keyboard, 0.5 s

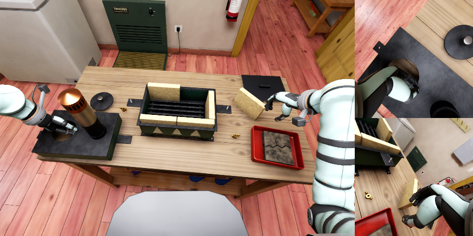R 324 466 305, 2 100 -3, -29 3 96, 32, tips 13 17 104, 20 62 105, 5 61 105. L -368 539 276, 83 55 -8, 55 -83 -4, 0, tips 14 -41 99, 21 -51 107, 7 -50 108. Base. Camera 599, 0 85 52, 100 0 0

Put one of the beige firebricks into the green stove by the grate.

R> a9 r4 w28 i1 e20 j1
